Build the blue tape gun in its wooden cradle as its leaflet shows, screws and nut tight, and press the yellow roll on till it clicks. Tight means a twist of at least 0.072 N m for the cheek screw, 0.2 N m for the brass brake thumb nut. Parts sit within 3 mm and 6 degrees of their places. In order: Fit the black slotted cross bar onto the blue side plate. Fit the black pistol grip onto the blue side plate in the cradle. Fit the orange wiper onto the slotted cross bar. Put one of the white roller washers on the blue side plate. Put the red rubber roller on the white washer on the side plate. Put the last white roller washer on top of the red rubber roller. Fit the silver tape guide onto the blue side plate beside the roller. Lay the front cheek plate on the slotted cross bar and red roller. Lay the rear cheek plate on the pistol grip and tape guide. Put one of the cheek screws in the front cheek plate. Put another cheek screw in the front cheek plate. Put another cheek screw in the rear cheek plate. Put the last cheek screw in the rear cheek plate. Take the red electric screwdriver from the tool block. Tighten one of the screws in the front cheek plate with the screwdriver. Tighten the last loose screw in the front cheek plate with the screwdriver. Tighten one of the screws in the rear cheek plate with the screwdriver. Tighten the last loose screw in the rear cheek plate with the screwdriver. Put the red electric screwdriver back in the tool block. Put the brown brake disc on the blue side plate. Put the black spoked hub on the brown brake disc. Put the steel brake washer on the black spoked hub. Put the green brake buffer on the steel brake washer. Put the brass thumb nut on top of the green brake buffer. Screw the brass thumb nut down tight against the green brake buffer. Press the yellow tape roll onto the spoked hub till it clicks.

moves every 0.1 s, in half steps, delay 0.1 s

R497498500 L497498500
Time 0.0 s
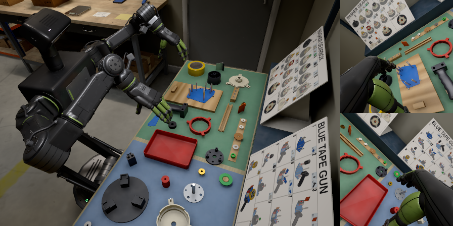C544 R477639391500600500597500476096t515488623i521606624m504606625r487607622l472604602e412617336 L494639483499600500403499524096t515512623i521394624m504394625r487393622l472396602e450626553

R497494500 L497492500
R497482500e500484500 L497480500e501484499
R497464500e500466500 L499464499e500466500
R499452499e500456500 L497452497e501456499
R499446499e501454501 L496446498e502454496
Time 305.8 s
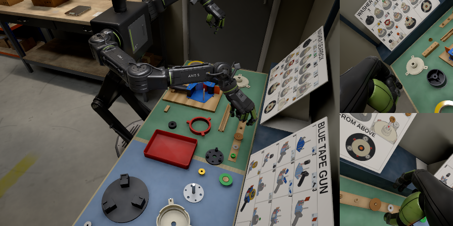C544 R563669409500600500579500438057t515511625i524582626m506582625r490540566l479539560e466618416 L553637540500600500416500555000t521456580i517452624m506457575r490460566l478461560e522606627

R497518500
R499538501
R499554501
R499560501
R499560501
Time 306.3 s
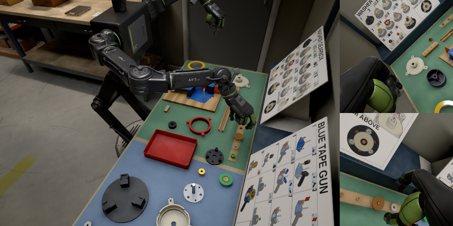C544 R563676409500600500579500438057t515511625i524582626m506582625r490540566l479539560e466622416 L553637540500600500416500555000t521456580i517452624m506457575r490460566l478461560e522606627

R499554501
R499544501
R499534501
R499518501
R497504500
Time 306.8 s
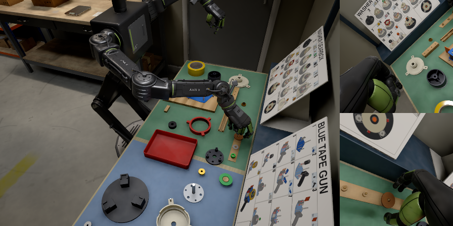C544 R563690410500600500579500438057t515511625i524582626m506582625r490540566l479539560e467629418 L553637540500600500416500555000t521456580i517452624m506457575r490460566l478461560e522606627

hold
hold
R503508497
R506520495e515506514
R503524497
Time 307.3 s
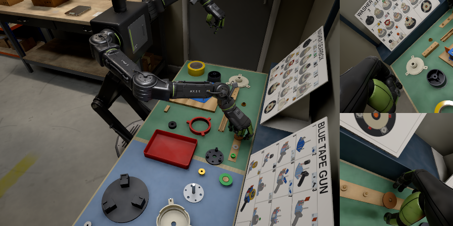C544 R564693409500600500579500438057t515511625i524582626m506582625r490540566l479539560e468630419 L553637540500600500416500555000t521456580i517452624m506457575r490460566l478461560e522606627

R500518500
hold
hold
R497498500
Rt500506500i500495500m500495500
hold
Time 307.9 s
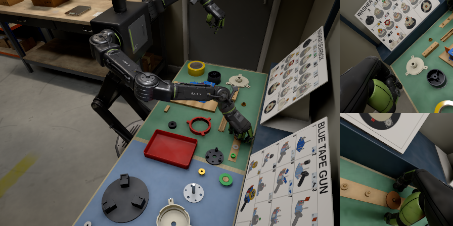C544 R564696409500600500579500438057t515511625i524582626m506582625r490540566l479539560e469631420 L553637540500600500416500555000t521456580i517452624m506457575r490460566l478461560e522606627

Ri500495500m500495500
Rt500504500i500495500m500495500
Rt500504500i500495500m500495500
Rt500504500i500494500m500495500
Rt500505500i500494500m500495500
